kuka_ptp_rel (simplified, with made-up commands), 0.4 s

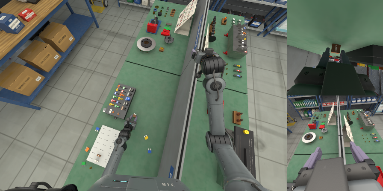R joints 25 21 -11 105 0 -70 21, 684 -314 511, 85 -19 -49, -16 -98 9, 94. L joints -25 -9 -4 80 -5 -7 163, 363 100 34, 74 -20 -64, 26 97 0, 36. Torso joints 717. Base. Camera 216 3 974, 36 2 -93, 6 -100 0

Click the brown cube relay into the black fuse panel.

L: PTP_REL {A1 1.78, A2 0.01, A3 0.48, A4 -4.03, A5 -0.22, A6 2.28, A7 -0.10}
